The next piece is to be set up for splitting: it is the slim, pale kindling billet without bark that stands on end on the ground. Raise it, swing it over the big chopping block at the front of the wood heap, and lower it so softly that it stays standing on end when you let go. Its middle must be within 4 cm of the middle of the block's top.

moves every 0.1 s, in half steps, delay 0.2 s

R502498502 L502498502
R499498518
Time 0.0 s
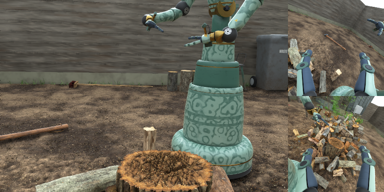C512 R513483613521527406412463470083t500451596i500549597e558451679 L548500552409519538530467590083t500550596i500451597e619439547

R497498546
R495498575
R493500597
R490498609
R490498611
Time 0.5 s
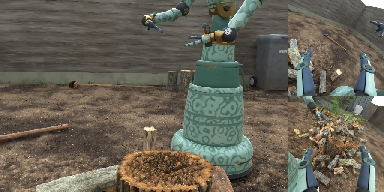C512 R512483624521527406412463470083t500450596i500549597e558451684 L548500552409519538530467589083t500550596i500451597e619439547

R493498599
R494498581
R496498552
R500498524
hold
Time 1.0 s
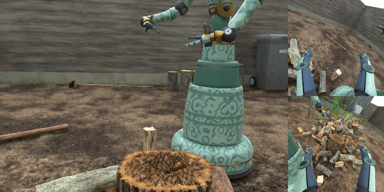C512 R509483649521527406412463470083t500450596i500549597e558448696 L548500552409519538530467589083t500550596i500451597e619439547

hold
hold
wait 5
L494504502496498500500
L482514505490492499500e488510507
L467530510484486495500e479518512
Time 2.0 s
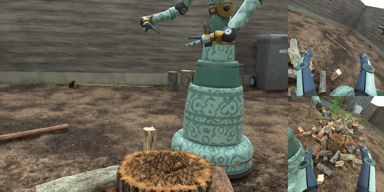C512 R509483650521527406412463470083t500450596i500549597e558447697 L548500552409519537530467590083t500550596i500451597e619439547

L453544517475484490500e467526518
L440558530467486484500e456534525
L431568549464490475500e442536530
L427572571462502467500e430536533
L427568596463518459500e421530538
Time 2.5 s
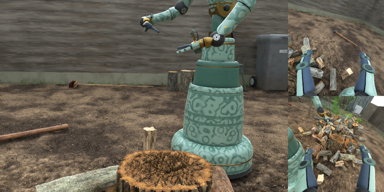C512 R509483650521527406412463470083t500450596i500549597e558447697 L536512557408533521517486597083t500550596i500451597e612444551

L432558617465536456500e413524540
L441540633469552456500e409516541
L454520640473566462500e407506541
L468502637480576467500e411496539
R504498500 L479486624486578475500e416490536
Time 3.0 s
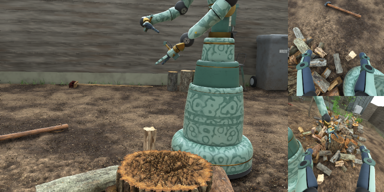C512 R509483650521527406412463470083t500450596i500549597e558447697 L519528586434570527544506590083t500550596i500451597e591452561

L489474603493572482500
L498470580497562488500
L502474556497546492500
L502484532500528496500
L501492512500512498500
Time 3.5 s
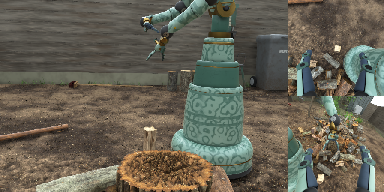C512 R509483650521527406412463470083t500450596i500549597e559447698 L515524614473582550589501546083t500550596i500451597e572450570

hold
R502498500
L502498500
hold
R502502500 L502500500
R502508500e496508498 L502508500e498508502
R502514500e498520498 L502516500e500520502
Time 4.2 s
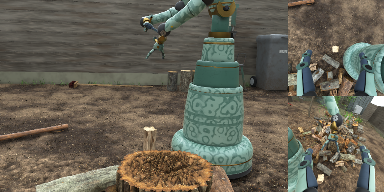C512 R509483650521527406412463470083t500450596i500549597e559447698 L515523617479583552592500538083t500550596i500451597e569449572

R502520500e500528496 L502522500e502530502
R504528500e500534496 L502526500e504536502
R504534500e500540496 L502534500e502542502
R502540500e498544494 L502540500e502546504
R502546500e495544492 L502546500e501548508
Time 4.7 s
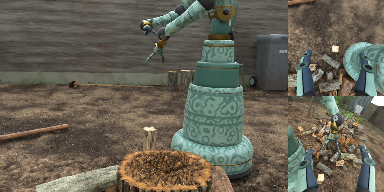C512 R509489650521527406412463470083t500450596i500549597e559453697 L515529617479583552592500538083t500550596i500451597e570454572

R502550500e493544492 L502550500e499548512
R502546500e496544494 L502548500e499548508
R502540500e498544498 L502540500e500546502
R502538500e498544498 L502536500e500544498
R502538500e498544498 L502538500e500544500
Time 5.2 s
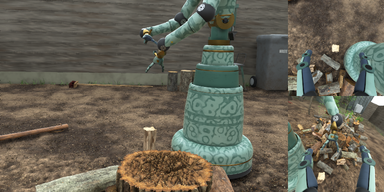C512 R509502650521527406412463470083t500450596i500549597e559465696 L515542617479583552592500538083t500550596i500451597e571467574

R502540498e498544498 L502540500e498544502
R502538498e498544500 L502538500e500544500
R502540500e498544500 L502538500e498544500
R502538502e498544500 L502538500e498544500
R502536500e498544500 L502538500e498544498
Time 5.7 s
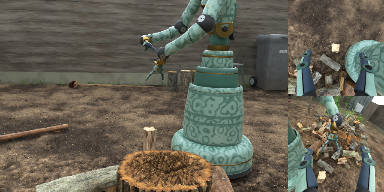C512 R509512650521527406412463470083t500450596i500549597e559477696 L515552617479583552592500538083t500550596i500451597e571479573

R502540500e498544498 L502540500e498544500
R502542500500500498500e496544498 L502540500e498544502
R502540500e498544500 L502540500e498544502
R502538500e498544500 L502538500500500498500e498544500
R502538500e500544500 L502538500e498544498
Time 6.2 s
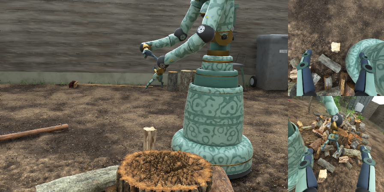C512 R510525650522526406412464470083t500450596i500549597e559491696 L516565617479583551592500538083t500550596i500451597e572493572

R502538500e500546500 L502538500e500544498
R502538500e500546502 L502538500e500546498
R502542498e498546500 L502542500e500546500
R502542500e498546500 L502542500e498546500
R500538500e498546500 L500538500e500546498
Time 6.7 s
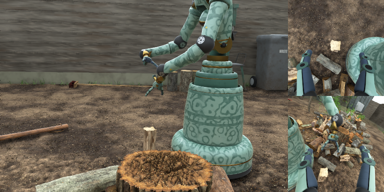C512 R510535650521526406412464470083t500450596i500549597e560501697 L516574617480583552592499538083t500550596i500451597e572503572

R502540500e498546500 L500540500e500546498
R502542500e498546500 L502544500e498546500
R502540500e498546500 L502540500e498546498
R502540500e498546500 L502540500e500546498
R502542500e498546500 L502542500e500546500
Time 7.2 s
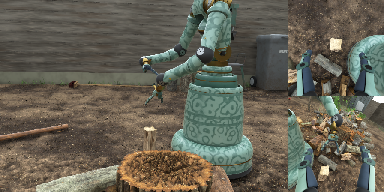C512 R510546650521526406412464470083t500450596i500549597e560513697 L516586617480583551592499538083t500550596i500451597e572515571

R502542500e498544500 L500542500e498546500
R500540500e498544502 L500538500e498544498
R500538500e498544502 L500536500e500544498
R500538500e498544500 L502540500e500546500
R502540500e500544500 L502540500e500546500
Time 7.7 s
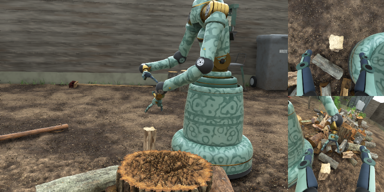C512 R510557650522526406412464470083t500450596i500549597e560526698 L516597617480583551592499538083t500550596i500451597e572527570

R502540500e500544502 L500538500e500544498
R502538500e498544502 L500538500e500544498
R500538500e498544502 L500538502e500546500
R500538500e498546500 L500540500e500546500
R500536500500500502500e500546502 L500536500500500502500e502546498
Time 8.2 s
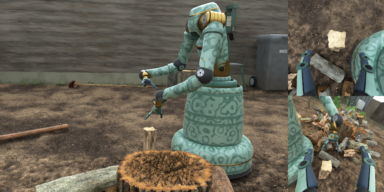C512 R510568650521526406412464470083t500450596i500549597e560537698 L516608617480583551592499538083t500550596i500451597e573539570

R502530500e502544504 L500530500e504544496
R502522500e500536504 L500522500e502536498
R500516500e498524502 L498516500e500524500
R500508500e496512500 L500508500e500514504
hold
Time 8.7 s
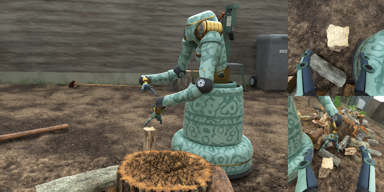C512 R509577650521527406412463470083t500450596i500549597e561549699 L515616617479583552592500538083t500550596i500451597e574551569

hold
L500500500
hold
hold
L502500500
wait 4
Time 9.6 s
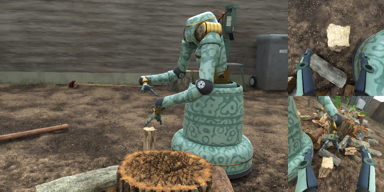C512 R509577650521527406412463470083t500450596i500549597e561550700 L515617617479583552592500538083t500550596i500451597e574552569

hold
L499518518500498502500
L496538534500496502500
L493550543
L491554543500496500500
L492546535
L494532523
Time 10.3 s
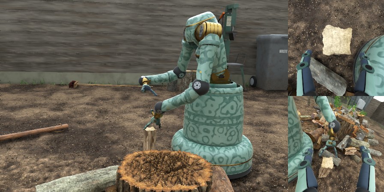C512 R509577650521527406412463470083t500450596i500549597e561550700 L514626624477583551592500540083t500550596i500451597e571554576

L495516512
hold
hold
hold
hold
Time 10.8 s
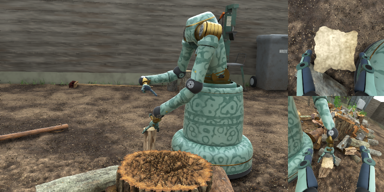C512 R509577650521527406412463470083t500450596i500549597e561550700 L513632628477583551591500541083t500550596i500451597e565554586

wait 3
L502500502t500495500i500505500
L502502502502500500500
L500500502t500495500i500505500
Lt500496500i500504500
Lt500496500i500504500
Li500504500
Lt500497500i500504500
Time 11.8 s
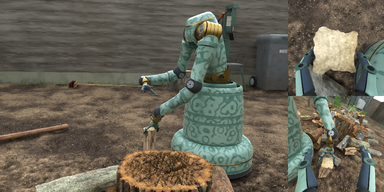C512 R509577650521527406412463470083t500450596i500549597e561550700 L513632629477583552591500541076t500544597i500457597e564554586

Li500504500
Lt500497500i500504500
Lt500501500i500504500
Lt500503500i500504500
Lt500501500i500502500
Lt500489501i500516500
Lt500475499i500534494
Lt500464492i500548481
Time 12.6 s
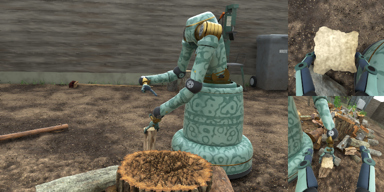C512 R509577650521527406412463470083t500450596i500549597e561550700 L513632629477583552591500541065t500540597i500464597e564554586

Lt500463490i500548477
Lt500462488i500549475
L502496500i500549474
L500486500
L500472500i500549475
L500452498500498502500
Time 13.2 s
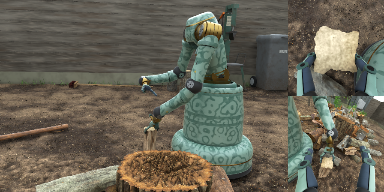C512 R509577650521527406412463470083t500450596i500549597e561550700 L513632629477583551591500541056t500534597i500467597e565554586

L500434494
L497418490500496500500
L495406486500492500500
L492398478500488500500
L490392471500484500500
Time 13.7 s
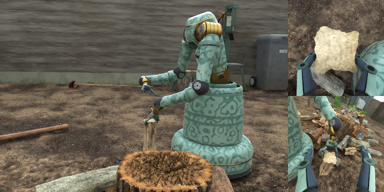C512 R509577650521527406412463470083t500450596i500549597e561550700 L512617627476583551590500543056t500534597i500467597e572554578

L487392463502480500500
L485396455502476500500
L482402447500474500500
L482406441500472500500
L479412433500468502500e498486466
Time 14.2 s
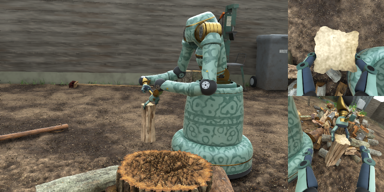C512 R509577650521527406412463470083t500450596i500549597e561550700 L509590618468583546581499559056t500534597i500467597e578552569

L479418427500466502500e496484466
L478422421500464500500e494484468
L480428417502464500500
L480436413502462500500
L482440411500462500500
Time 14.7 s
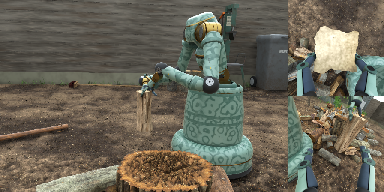C512 R509577650521527406412463470083t500450596i500549597e561550700 L503568598455583534559499581056t500534597i500467597e578549560

L483444409500462500500
L487450407500462498500
L489454405500460498500
L491458404500460500500
L493462404500462500500
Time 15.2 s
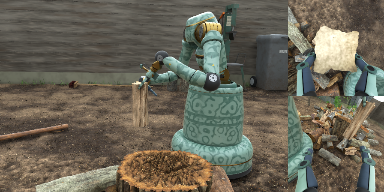C512 R509577650521527406412463470083t500450596i500549597e561550700 L498554574447583517528498596056t500534597i500467597e577544553

L495466402498462500500
L499468400498462498500
L501470400500462500500
L505474399500462500500
L507476397500460500500
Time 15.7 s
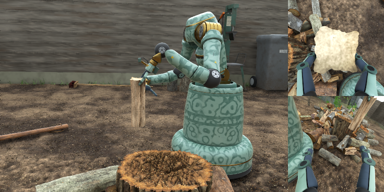C512 R509577650521527406412463470083t500450596i500549597e561550700 L496546547445584497492498600056t500534597i500467597e576540547

L511478397500460498500
L515482397500462498500e494476476
L516484395498462500500e494474476
L520486394498462500500
L524488394500462498500
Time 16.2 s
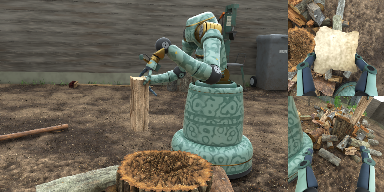C512 R509577650521527406412463470083t500450596i500549597e561550700 L498541519450584479458498591056t500534597i500467597e574535542

L526492394500464498500
L529496396498464500500
L533498397498464500500
L537500399500466498500
L537502401500468498500
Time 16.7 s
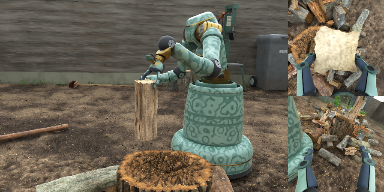C512 R509577650521527406412463470083t500450596i500549597e561550700 L505540490461584463430499571056t500534597i500467597e572528537

L538506409498470500500
L536510419498474500500
L531510434498480500500
L526510448500484500500
L521512460500488498500
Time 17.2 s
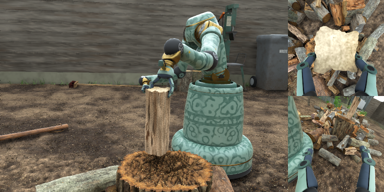C512 R509577650521527406412463470083t500450596i500549597e561550700 L514543465473585454413500550056t500534597i500467597e567519532

L516510473
L511502487498496500500
hold
hold
L500496504
